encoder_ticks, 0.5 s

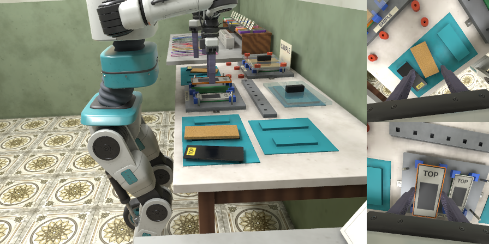R joints 99 0 -103 97 -82 77 94, 347 71 67, -1 -1 -100, 2 -100 1, 76. L joints 111 91 -109 126 -89 92 4, 321 394 102, 0 -1 -100, -52 -86 0, 76. Torso joints 347. Base. Camera 247 -1225 437, -2 92 -40, 100 0 -5
3177,2045,880,3153,1117,2921,3123,76,3316,3088,812,3486,1039,3097,2095,76,347,0,0,2048

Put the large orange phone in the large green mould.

3166,2040,869,3154,1103,2908,3129,71,3312,3178,728,3362,964,3035,2225,76,347,0,0,2048
